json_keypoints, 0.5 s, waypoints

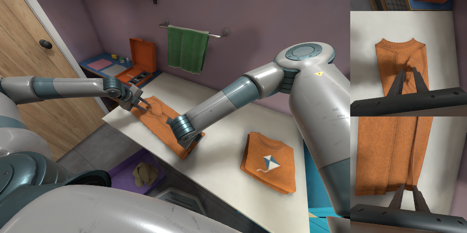R 457 11 38, 47 -21 -86, 78 -35 52, 30. L 564 357 42, 47 -21 -86, 78 -35 52, 30. Base. Head 18 50. Camera 128 26 571, 61 20 -77, 31 -95 0
{"right": {"points": [400.7, 36.6, 140.7, 437.7, 19.8, 25.1, 476.6, 2.5, 50.7]}, "left": {"points": [507.9, 382.1, 145.1, 583.7, 347.9, 55.2, 544.8, 365.3, 29.5]}, "base": [0.0, 0.0, 0.000], "head": [0.312, 0.874]}

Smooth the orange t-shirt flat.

{"right": {"points": [398.6, 37.2, 144.9, 430.6, 22.8, 27.5, 470.5, 5.0, 51.1]}, "left": {"points": [508.0, 381.5, 150.4, 579.6, 349.2, 56.4, 539.7, 367.2, 32.9]}, "base": [0.1, 0.0, 0.000]}
